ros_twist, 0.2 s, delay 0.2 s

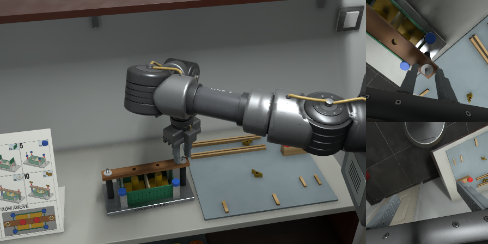R 382 -62 450, 0 0 -100, 0 100 0, 110. L 396 552 132, 0 0 -100, 70 -71 0, 33. Base. Camera -712 527 1066, 81 2 -59, 1 -100 -1

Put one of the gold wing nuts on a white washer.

right_twist: {linear: {x: 0.000, y: 0.000, z: 0.000}, angular: {x: 0.00, y: 0.00, z: 0.00}}
right_gripper: {position: 0.110}
left_twist: {linear: {x: 0.016, y: -0.084, z: 0.029}, angular: {x: 0.00, y: -0.01, z: 0.12}}
left_gripper: {position: 0.033}
cmd_vel: {linear: {x: 0.000, y: 0.000}, angular: {z: 0.00}}
